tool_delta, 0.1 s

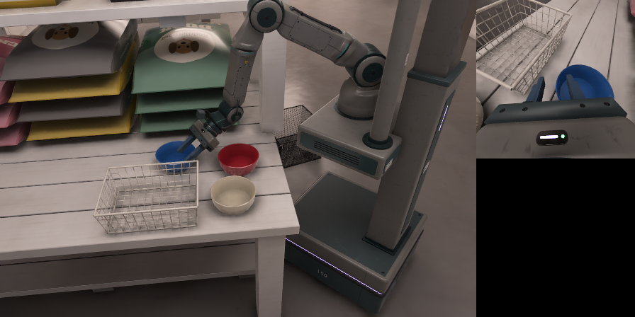R -219 787 1050, -75 56 -35, -52 -19 83, 44. Camera 1441, -2 61 79, 100 4 0

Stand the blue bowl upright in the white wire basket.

R496500508
